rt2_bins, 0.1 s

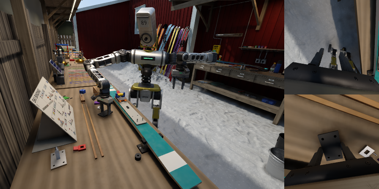R 421 -282 24, 0 0 -100, -50 -87 0, 57. L 370 222 234, 0 0 -100, 0 -100 0, 50. Base. Camera 1296 -3 515, -93 -2 -36, -5 100 6

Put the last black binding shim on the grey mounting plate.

0 132 137 142 128 128 142 147 128 128 128 128 128 128 139 128 128 128
